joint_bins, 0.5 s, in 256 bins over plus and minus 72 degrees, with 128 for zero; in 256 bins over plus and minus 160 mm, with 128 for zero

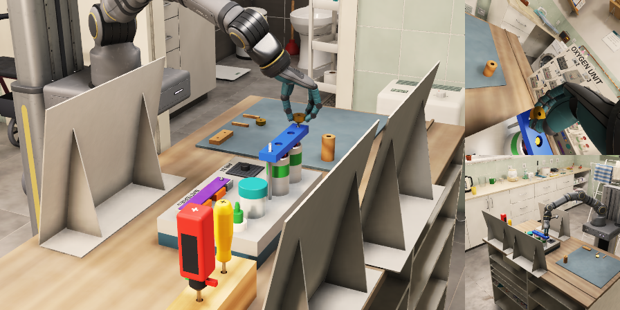R joints 35 51 20 59 19 50 -63, 626 -149 189, 0 1 -100, 87 49 0, 20, tips 12 21 105, 20 53 106, 5 54 105. Torso joints 583. Base. Camera 1119 -1451 689, -41 82 -39, 90 44 -1

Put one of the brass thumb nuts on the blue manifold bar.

128 129 128 129 128 126 127 16 128 128 128 128 128 128 128 128 128 128 128 128 128
